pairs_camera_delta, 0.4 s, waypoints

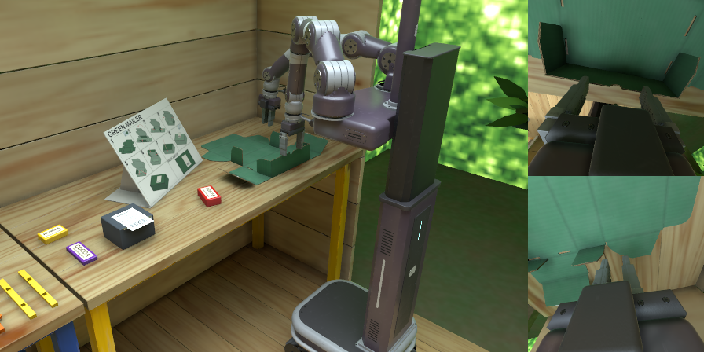R 18 -246 2103, -7 86 50, -73 -39 56, 24. L 112 -109 1877, -3 90 44, 68 -31 67, 93. Base. Camera 826, 1 -90 -45

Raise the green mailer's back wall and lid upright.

R: position x=+4 y=+27 z=+9 | L: position x=-1 y=+7 z=+3 rotation rx=-1.6 ry=-0.9 rz=+0.8 grip=+1 | base forward=+0 left=+0 turn_left=+0.0
